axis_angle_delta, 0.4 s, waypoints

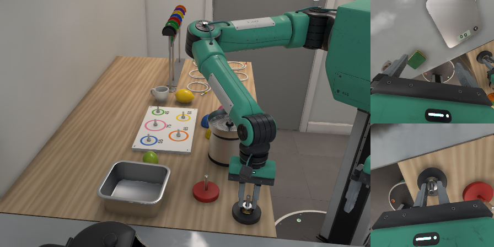R 605 -78 941, 10 8 -99, 59 -81 0, 23. L 640 221 1129, 0 0 -100, 0 -100 0, 110. Camera 1179 288 1579, -59 -62 -52, -73 68 1

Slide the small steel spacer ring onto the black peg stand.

right position: 0.0 0.0 -0.1; gripper: 3.6
left position: 0.0 0.0 0.0; rotation: 0.30 -0.95 -0.12 0.1
